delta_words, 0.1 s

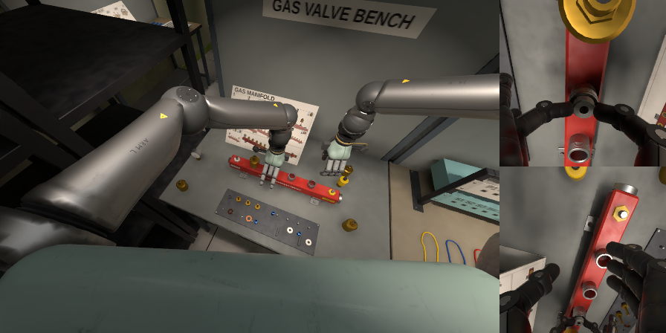R 308 575 378, -1 100 -1, -3 -1 -100, 55, tips 0 -37 144, 23 35 146, 0 36 147, -23 36 147. L 104 657 407, 1 100 1, 39 -1 92, 19, tips 0 20 129, 23 -85 142, 0 -17 130, -23 -82 143. Base. Head 2 57. Camera 753, 0 84 54, 100 0 0

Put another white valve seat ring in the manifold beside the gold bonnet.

R right 0 tipaway 0 open 1t500499500i500500500m500500500r500500500 L right 0 close 2t500500499i500500500m500501500r500500500 B500500500
